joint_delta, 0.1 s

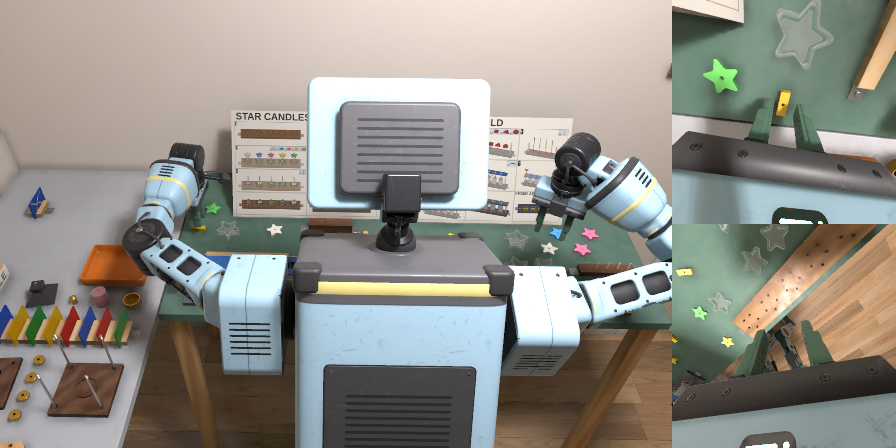R joints 131 80 -72 127 -69 112 -98, 350 -375 251, 0 0 -100, -51 -86 0, 44. L joints 100 53 -65 65 76 -93 -86, 591 480 47, 0 0 -100, -100 9 0, 27. Torso joints 376. Base. Camera -614 109 1164, 73 0 -68, 1 -100 1

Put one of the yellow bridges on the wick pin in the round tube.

L495500500495499506501500 B500500500
